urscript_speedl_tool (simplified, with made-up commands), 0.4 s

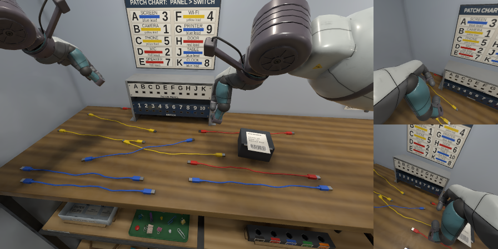R 80 230 393, -24 97 3, 11 0 99, 18, tips 24 31 133, 26 85 135, 8 54 93. L -287 164 506, 46 83 31, 56 0 -83, 17, tips 24 -32 133, 26 -85 135, 8 -55 93. Base. Head -5 34. Camera 460, 0 56 83, 100 0 0

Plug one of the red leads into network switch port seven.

right: speedl(in_tool([-0.008, -0.020, 0.219, -0.10, 0.42, 0.28]), a=5)
right: rq_move(216)
right: set_thumb([0.000, 0.000, 0.000])
right: set_index([0.000, 0.000, 0.000])
right: set_middle([0.000, 0.000, 0.000])
left: speedl(in_tool([0.026, -0.104, -0.034, -0.17, 0.00, 0.28]), a=5)
left: rq_move(218)
left: set_thumb([0.000, 0.000, 0.000])
left: set_index([0.000, 0.000, 0.000])
left: set_middle([0.000, 0.000, 0.000])
set_base([0.000, 0.000, 0.000])
set_head([0.00, 0.00])
